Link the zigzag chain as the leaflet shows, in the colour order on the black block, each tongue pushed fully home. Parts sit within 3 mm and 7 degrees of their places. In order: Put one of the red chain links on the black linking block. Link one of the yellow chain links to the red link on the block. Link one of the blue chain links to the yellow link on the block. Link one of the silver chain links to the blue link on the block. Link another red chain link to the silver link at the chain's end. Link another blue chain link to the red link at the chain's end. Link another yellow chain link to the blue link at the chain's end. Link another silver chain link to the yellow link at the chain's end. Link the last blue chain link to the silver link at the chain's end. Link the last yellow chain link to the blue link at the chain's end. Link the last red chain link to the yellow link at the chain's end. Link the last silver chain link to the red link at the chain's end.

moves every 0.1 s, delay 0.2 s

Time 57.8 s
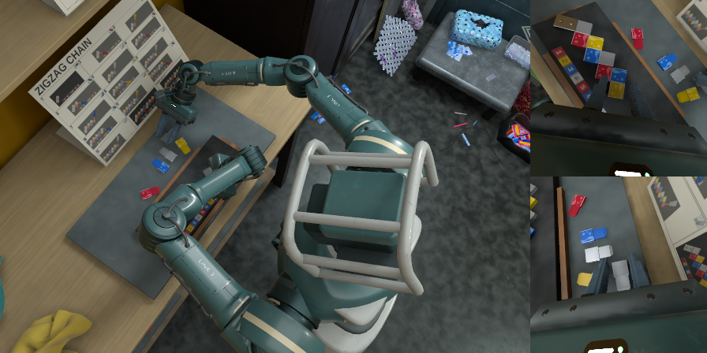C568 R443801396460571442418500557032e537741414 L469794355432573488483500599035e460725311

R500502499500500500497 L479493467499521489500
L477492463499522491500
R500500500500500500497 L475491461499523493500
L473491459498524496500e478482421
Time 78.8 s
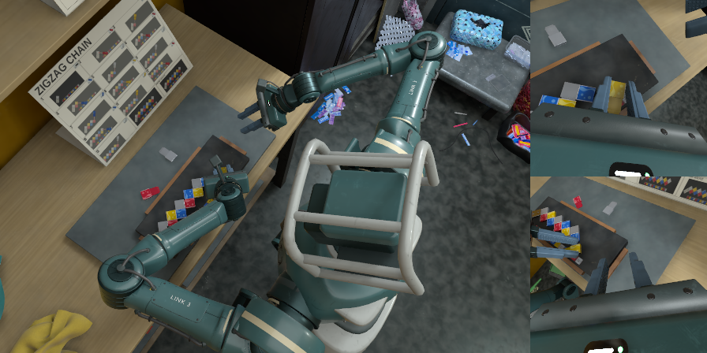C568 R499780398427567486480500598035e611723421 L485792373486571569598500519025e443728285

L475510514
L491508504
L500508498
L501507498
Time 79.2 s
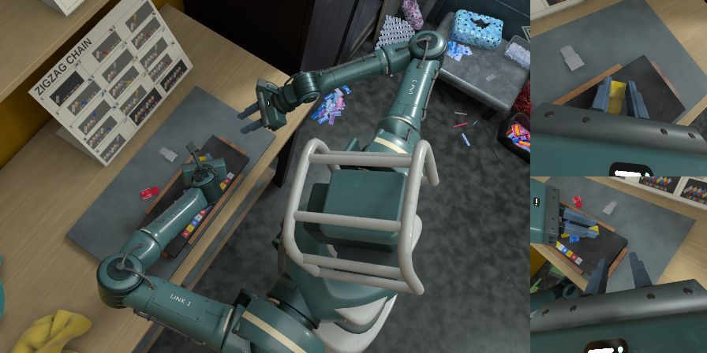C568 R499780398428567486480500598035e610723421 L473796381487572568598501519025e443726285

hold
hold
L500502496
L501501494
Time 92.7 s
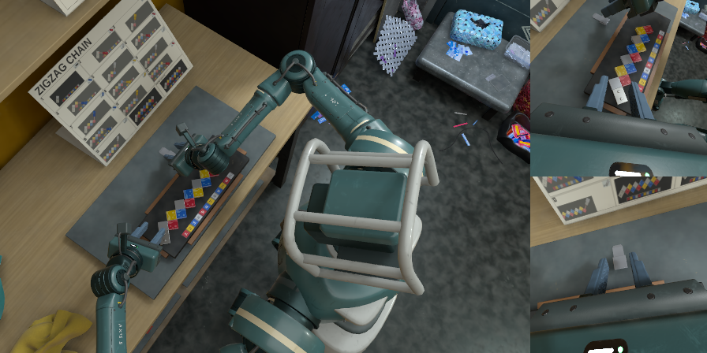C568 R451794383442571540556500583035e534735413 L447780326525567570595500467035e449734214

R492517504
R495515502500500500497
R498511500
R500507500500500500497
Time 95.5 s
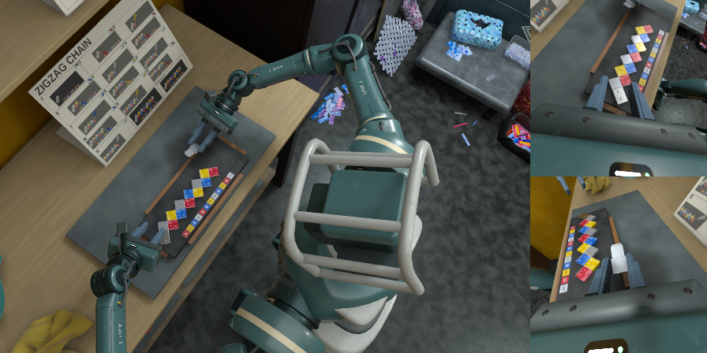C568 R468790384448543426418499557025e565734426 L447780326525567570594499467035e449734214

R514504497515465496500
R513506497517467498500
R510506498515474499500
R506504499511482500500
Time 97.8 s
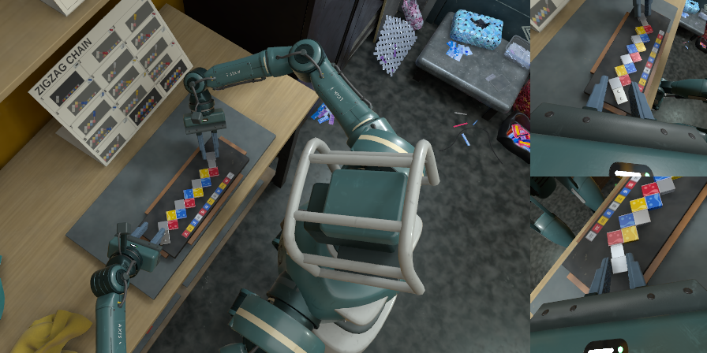C568 R478797381516571431402502479025e539729417 L447780326525567570594499467035e449734214

R502500490e499495500
R502500492
R501500495
hold
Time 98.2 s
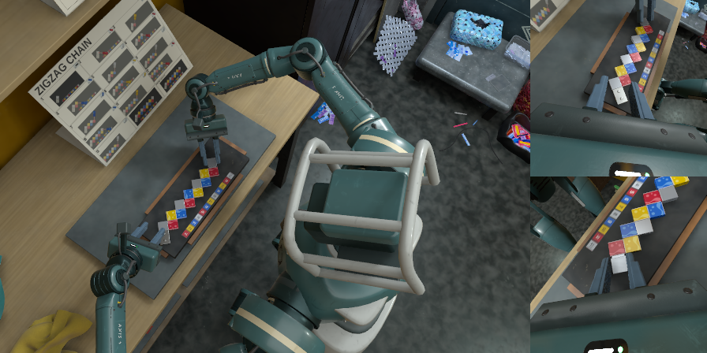C568 R480797376515571431402502480025e540728418 L447780326525567570594499467035e449734214

hold
R501500500
R502500500500500500510
hold
hold
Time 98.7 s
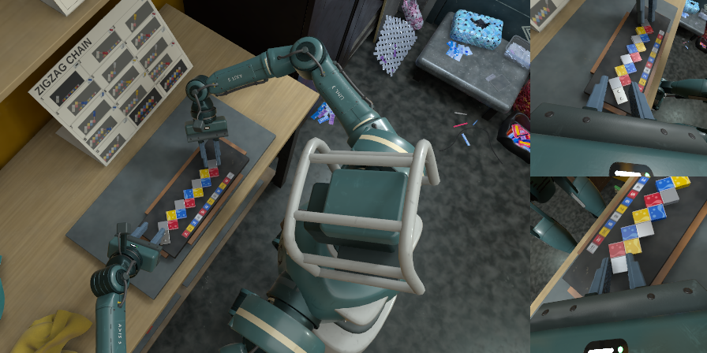C568 R480797375515571431402501480025e540727418 L447780326525567570594499467035e449734214

hold
R500499500
R499493500
R499485500
R501476500
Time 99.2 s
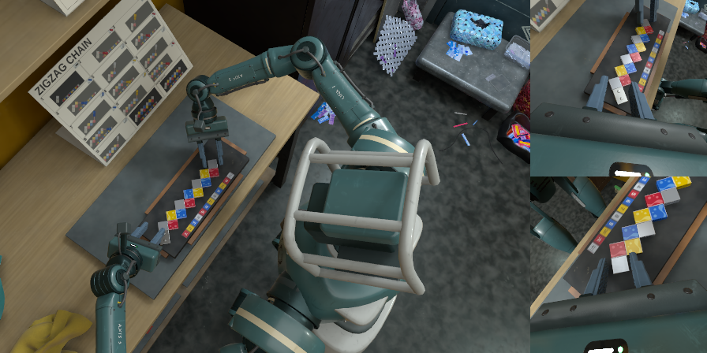C568 R480797375515571431402501480035e540727418 L447780326525567570594499467035e449734214

R504470500
R511464499
R520461499
R529464499e532478510
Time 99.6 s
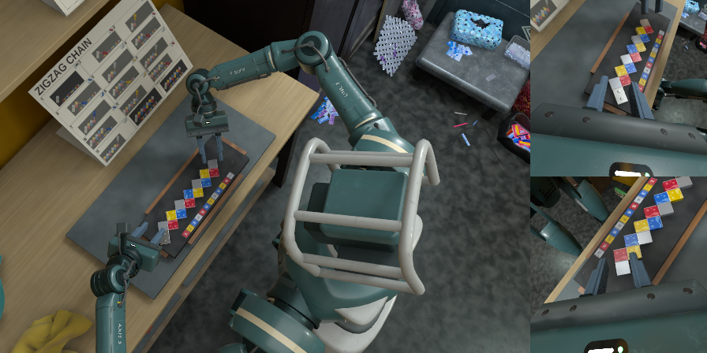C568 R481788375515571431402501480035e543722419 L447780326525567570594499467035e449734214

R534471499e535480509
R529479499
R521485500
R511493500
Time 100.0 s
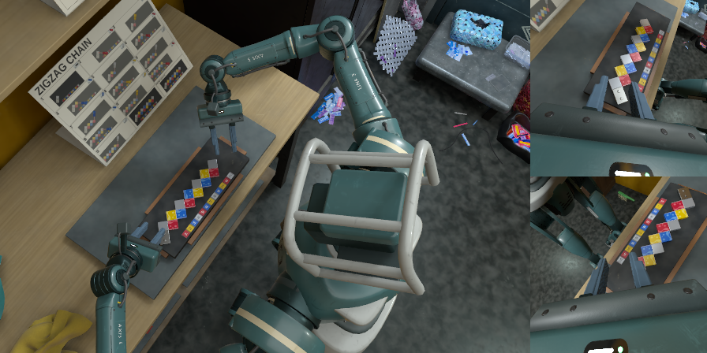C568 R490775375515571431402501480035e555714423 L447780326525567570594499467035e449734214

hold
hold
hold
R500500500
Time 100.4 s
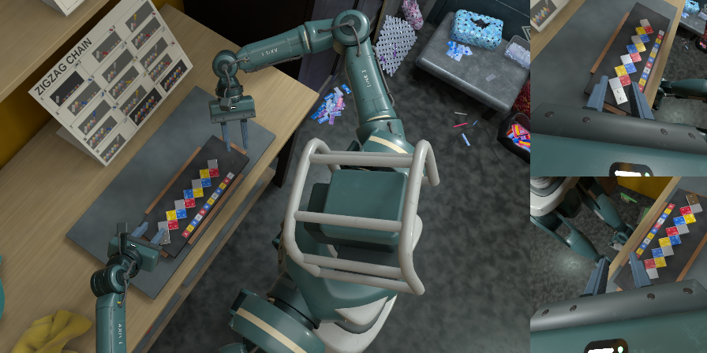C568 R497770375515571431402501480035e561712425 L447780326525567570594499467035e449734214

hold
hold
hold
hold
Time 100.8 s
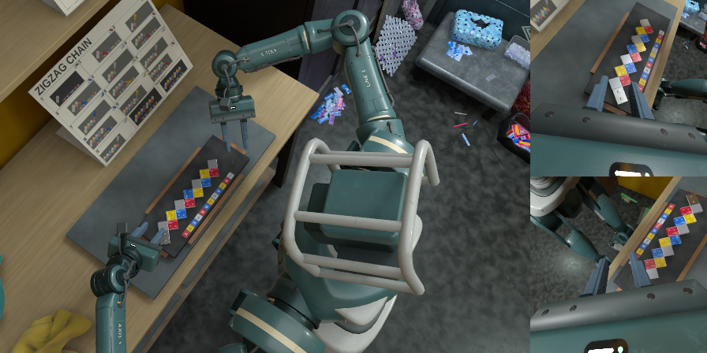C568 R497770375515571431402502480035e561712425 L447780326525567570594499467035e449734214

hold
hold
hold
hold
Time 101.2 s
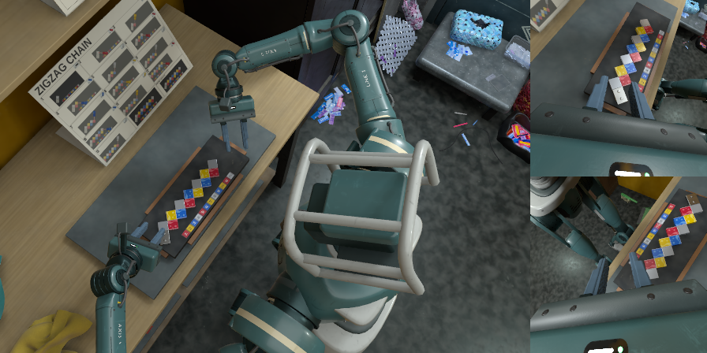C568 R497770375515571431402502480035e561712425 L447780326525567570594499467035e449734214

done
